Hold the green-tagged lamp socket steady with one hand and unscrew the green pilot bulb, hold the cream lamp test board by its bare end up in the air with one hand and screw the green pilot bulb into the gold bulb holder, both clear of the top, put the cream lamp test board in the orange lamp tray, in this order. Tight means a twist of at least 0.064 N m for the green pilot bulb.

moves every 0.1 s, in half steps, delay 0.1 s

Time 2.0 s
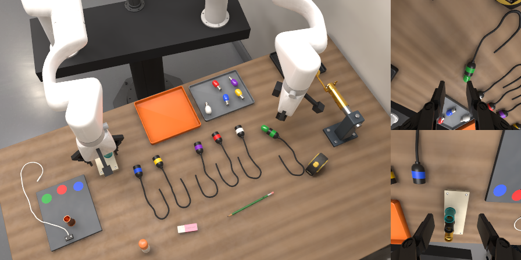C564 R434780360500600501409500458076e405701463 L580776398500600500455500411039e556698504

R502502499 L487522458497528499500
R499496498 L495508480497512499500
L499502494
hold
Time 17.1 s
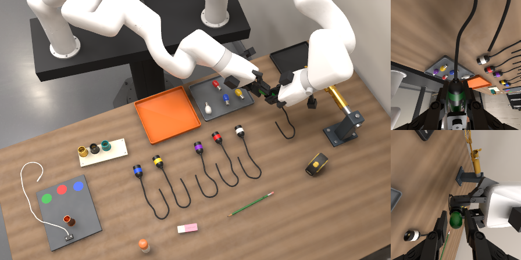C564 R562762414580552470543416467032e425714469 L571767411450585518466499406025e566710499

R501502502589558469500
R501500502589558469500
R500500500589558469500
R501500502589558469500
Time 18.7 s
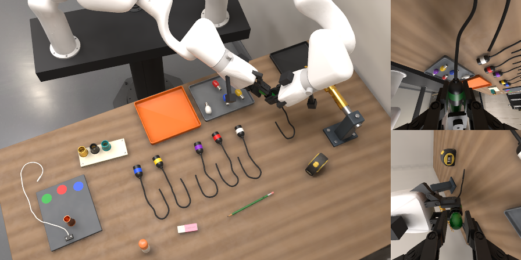C564 R562762414580552470459584535032e433715484 L571767411450585517466499406025e566710499

R500502500589558469500
R499500503589558469500
R500498500591560468500
R498500496583556470500
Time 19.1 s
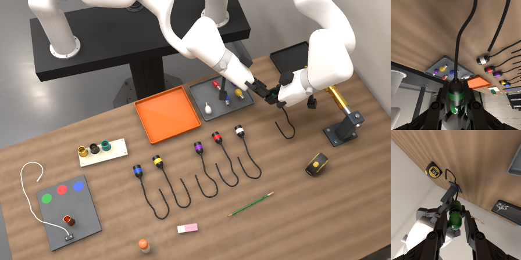C564 R562762414580552470502548588032e434716487 L571767411450585517466499406025e566710499

R501500502555536481500
R501498502523514492500
hold
hold
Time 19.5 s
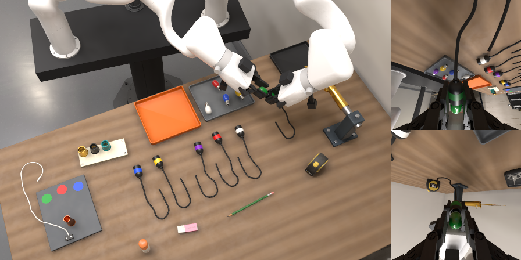C564 R562762414580552470531508595032e435717488 L571767411450585517466499406025e566709499

hold
R500502500498500501485
hold
hold
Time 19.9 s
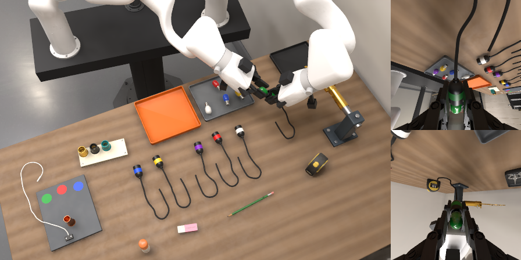C564 R562762414580552469531508595026e435717488 L571767411450585517466499406025e566709499

hold
hold
R500500500500500500493
R500500500481486507504
R500500500445464519500e499498498
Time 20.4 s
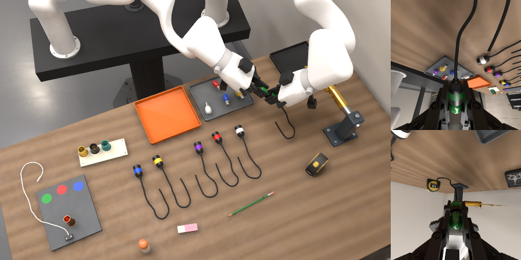C564 R562762414580552469531508595021e435717488 L571767411450585517466499406025e566709499

R500500500417446530500e498498496
R500500500405440534500e497496493
R497500499405438534500
R497500499405440534500
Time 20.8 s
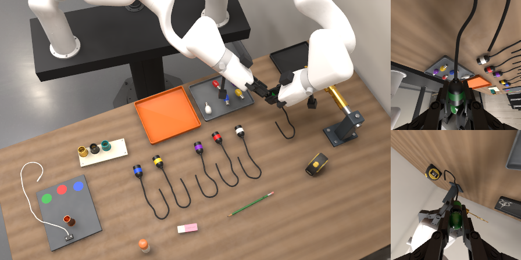C564 R562762414580552470495556583021e434716487 L571767411450585517466499406025e566710499

R500498500404440535500
R500500500405440534500
R500500500405440534500
R499500498405440534500
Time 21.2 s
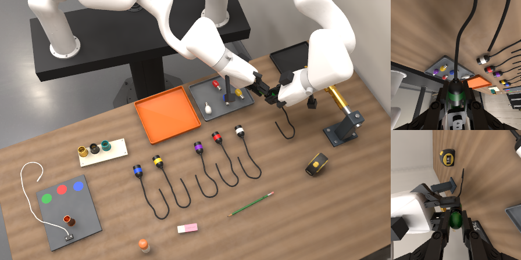C564 R562762414580551470449585511021e432715483 L571767411450585517466499406025e566709499

R500500500404438535500
R499500498406440535500
R499500498404440535500
R500500500405440534500
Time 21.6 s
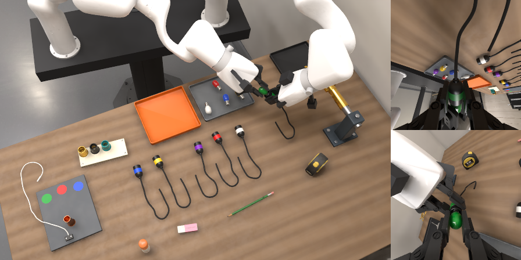C564 R562762414580552470441559444021e430714480 L571767411450585517466499406025e566710499

R497500499405440534500
R500498500405440534500
R500500500404438535500
R500500500406440535500
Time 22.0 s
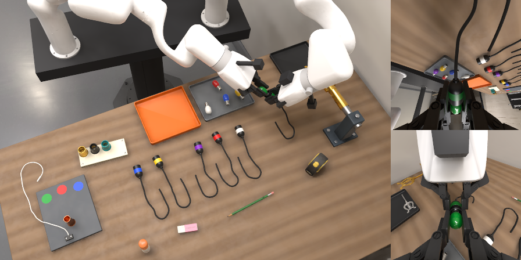C564 R562762414580551470469493405021e428713476 L571767411450585517466499406025e566709499

R497500499405440534500
R500498500405440534500
R499500498405440534500
R500500500405440534500
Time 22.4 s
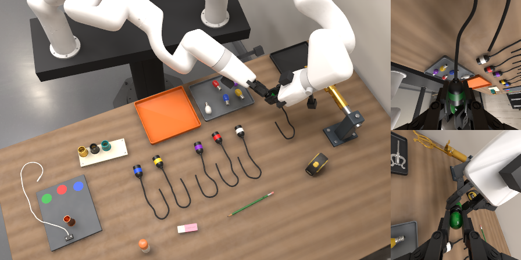C564 R562762414580552470517432429021e426713472 L570767411450585517466499406025e566709499

R497500499405440534500
R497498499405438534500e493502486
R498498501407440533500e494502487
R498500501405440534500
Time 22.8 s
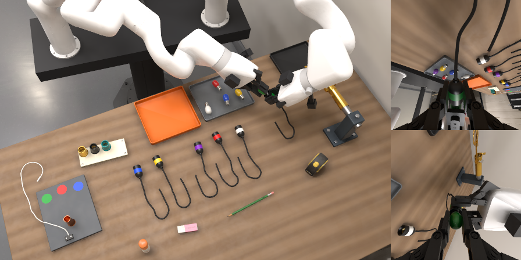C564 R561761414580552470554416499021e424714468 L570766411450585517466499406025e566709499

R498500501405440534500
R498498501404438535500
R498498501405440534500
R498498501405440534500
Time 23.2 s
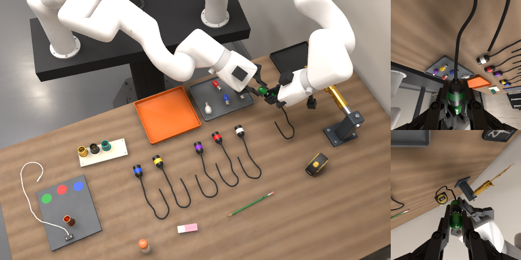C564 R561761414580551470555454570021e423715464 L570767411450585517466499406025e566709499

R498498501405440534500
R498498501404440535500
R498498501424452527500
R500498500460476514500
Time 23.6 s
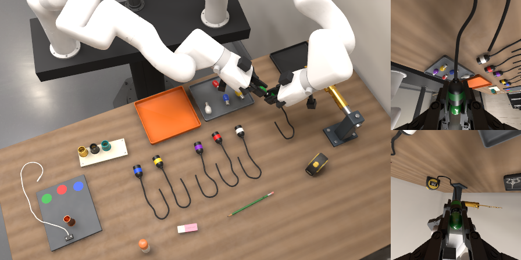C564 R561761414580551470521523595021e421717460 L570767411450585517465499406025e566709499

hold
R498498501
hold
hold
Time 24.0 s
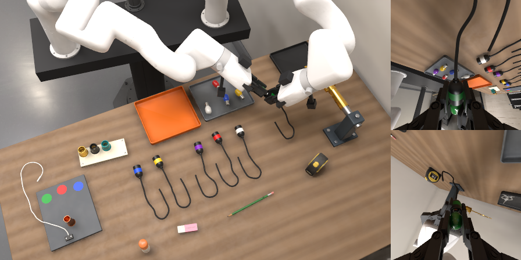C564 R561761414580552470508541591021e420718459 L570767411450585518465499406025e566709499

hold
R502498499500502500511e497506493
R502500499506506499500e497508488
R501502497536524487500
R500502500570544476500
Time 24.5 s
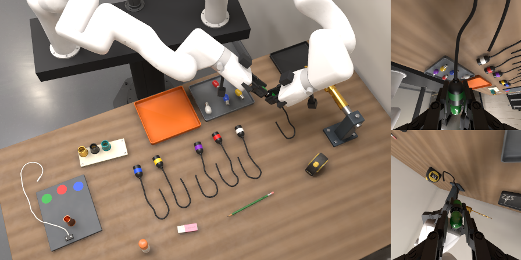C564 R561761414580552469509540591032e419718458 L571767411450585517466499406025e566709499

R500502500589556469500
R500498500593560467500
R501502502591560468500
R500500500590560466500
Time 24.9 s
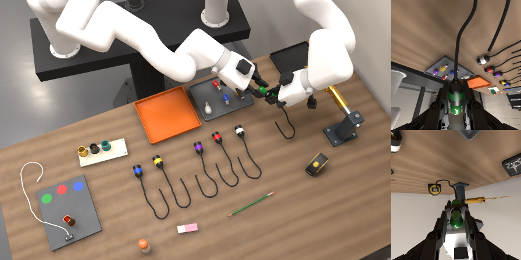C564 R561761414580552470544483588032e420717460 L571767411450585517466499406025e566710499

R500498500590560466500
R500500500591558468500
R502498499590558466500
R499502498590558466500
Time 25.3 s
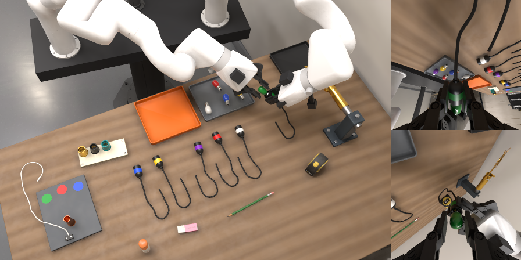C564 R561761414580552470560428535032e422715463 L571767411450585517466499406025e566710499

R501502502589558469500
R500498500589558469500
R501496502588560467500
R500502500589560469500
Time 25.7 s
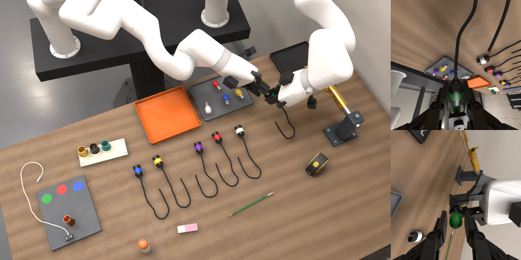C564 R561761414580552470539417461032e424714467 L571767411450585517466499406025e566710499

R501502502589558469500
R499500498588558467500
R500502500590560466500
R502502504589558469500
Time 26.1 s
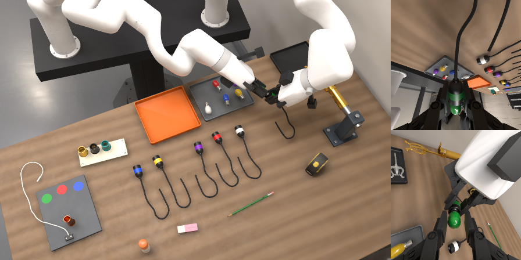C564 R561761414580552470495456410032e425713471 L571767411450585517466499406025e566710499

R500498500589558469500
R500498500589558469500
R501502502591560468500
R501500502589560469500e515502533
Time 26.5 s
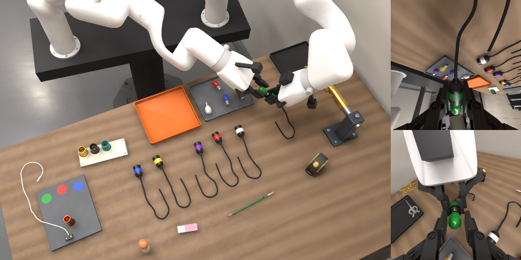C564 R561761414580552470454522414032e427713474 L571767411450585517466499406025e566710499

R500502500591560468500e515502533
R501500502588558467500
R498502501589558469500
R498502501589560469500
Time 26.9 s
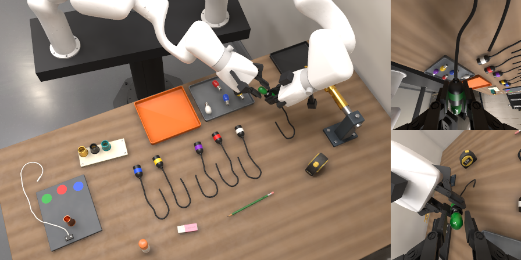C564 R562761414580551470441575470032e430714479 L571767411450585517466499406025e566710499

R501498502589558469500
R500500500591560468500
R498500496589558469500
R500500500586556471500
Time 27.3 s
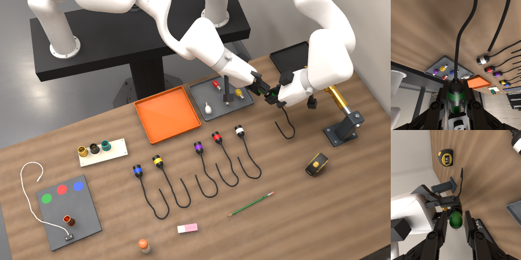C564 R561761414580552470463582544032e432714483 L571767411450585517466499406025e566710499

R500500500555536481500
R501500502521514492500
R500500500
hold
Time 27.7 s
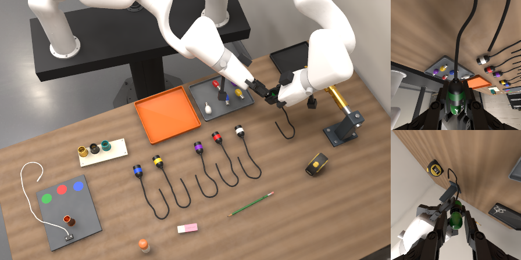C564 R561761414580552470491560579032e433715486 L571767411450585517466499406025e566709499

hold
R500500500500500500485
hold
hold
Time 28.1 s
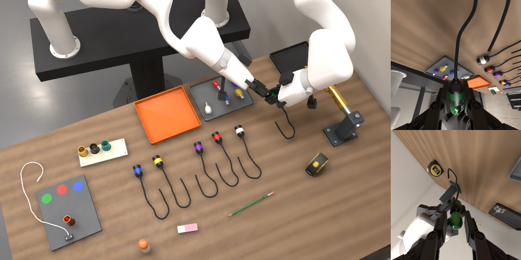C564 R561761414580552470491560579029e433715486 L571767411450585517466499406025e566709499

hold
hold
R500500500500500500493
R500500500481488507500
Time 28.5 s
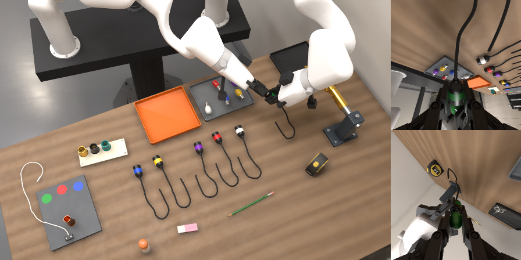C564 R561761414580552470491560579021e433715486 L571767411450585517466499406025e566709499

R500500500447466518504
R499500498419448529500
R499500498409442532500
R499500498409442532500
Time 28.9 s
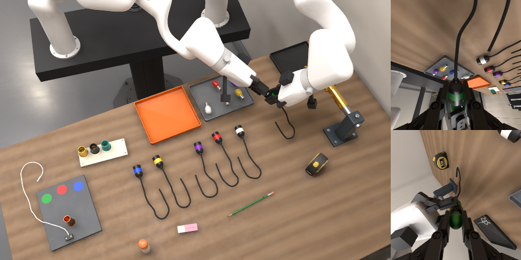C564 R561761414580552470464582544021e432714484 L571767411450585517466499406025e566709499

R499500498409442532500
R500500500410442534500
R499500498410442534500
R499500498409442532500
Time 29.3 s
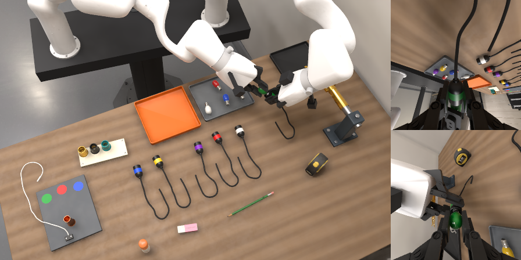C564 R561761414580552470441575471021e430714480 L571767411450585517466499406025e566710499

R499500498409442532500
R500498500409442532500
R500500500409442532500
R499500498411444531500
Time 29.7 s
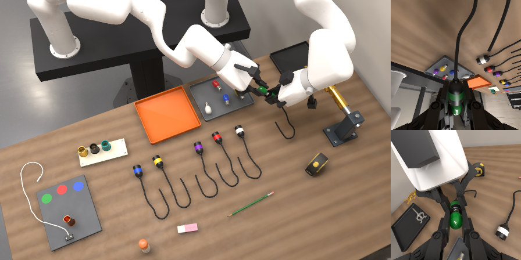C564 R561761414580552470454522414021e428713476 L571767411450585517466499406025e566709499

R499500498409444532500
R500498500407442533500
R499500498410442534500
R499500498410442534500
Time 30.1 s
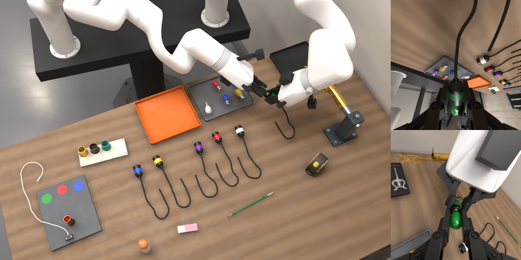C564 R561761414580551470494457410021e426713472 L571767411450585517466499406025e566709499

R499500498409442532500
R499500498409442532500
R498498501409442532500
R498498501409442532500
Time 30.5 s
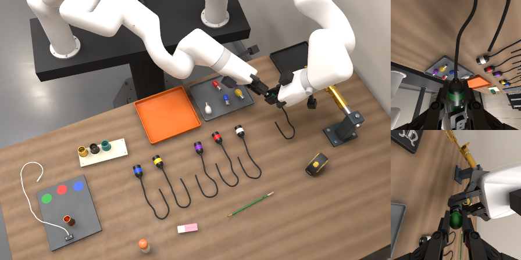C564 R561761414580552470538417460021e424713468 L571767411450585517466499406025e566709499

R499500498409442532500
R500498500410442534500e494504487
R498498501408442535500
R497498499409442532500
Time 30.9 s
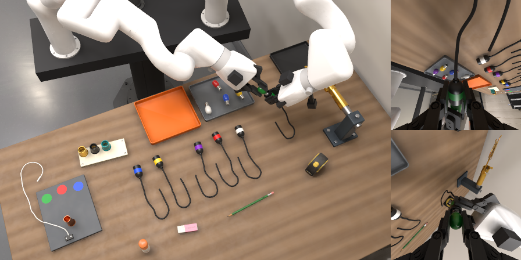C564 R561761414580552470560428535021e422715465 L570767411450585518466499406025e566709499

R497498499411442531500
R497498499409442532500
R498498501409442532500
R498498501409444532500
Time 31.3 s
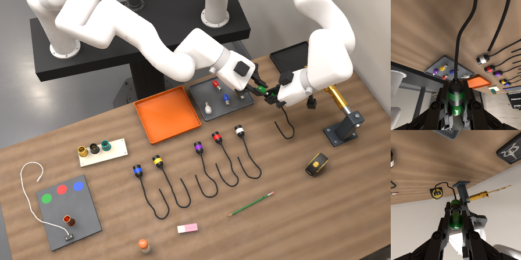C564 R561761414580552470544482588021e420716461 L570767411450585517466499406025e566709499

R497498499409444532500
R500498500429454527500
R498502496465476514500
hold
